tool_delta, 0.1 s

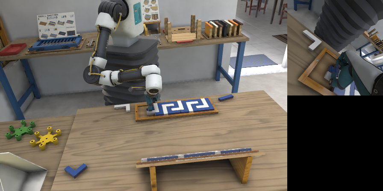R -23 684 992, -2 100 -2, -12 2 99, 16, tips 17 25 106, 17 69 108, 6 44 74, -10 41 64, -22 40 58. Base. Camera 1536, -4 52 85, 100 8 0

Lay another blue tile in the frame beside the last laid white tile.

R500500489500500500499t500500500i500500500m500500499r500500501l500500500 B500500500
